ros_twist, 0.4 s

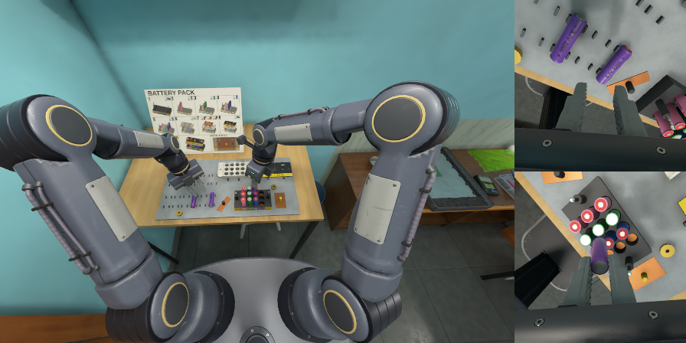R 421 -9 157, -8 16 -98, 83 -54 -16, 17. L 427 212 97, -14 -26 -96, 52 -84 15, 28. Base. Camera 47 -1 742, 58 -2 -81, -3 -100 0

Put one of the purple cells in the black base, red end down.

right_twist: {linear: {x: -0.001, y: -0.055, z: -0.002}, angular: {x: -0.29, y: -0.21, z: 0.51}}
right_gripper: {position: 0.000}
left_twist: {linear: {x: -0.002, y: 0.079, z: -0.072}, angular: {x: 0.42, y: -0.40, z: -1.01}}
left_gripper: {position: 0.028}
cmd_vel: {linear: {x: 0.000, y: 0.000}, angular: {z: 0.000}}
